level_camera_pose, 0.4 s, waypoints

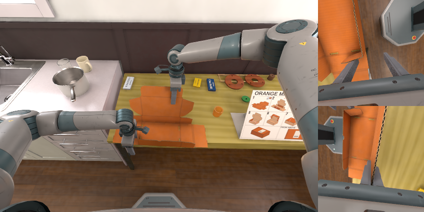R 77 584 487, 0 99 -14, 5 14 99, 3. L -138 740 307, 1 100 0, -4 0 -100, 85. Base. Head 0 52. Camera 1586, 0 79 62, 100 0 0
R519646372500599486505514599003 L466685327501600500496500400085 B500500500 E500500

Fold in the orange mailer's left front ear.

R519649371499599484504516599000 L480685328500600501496501400079
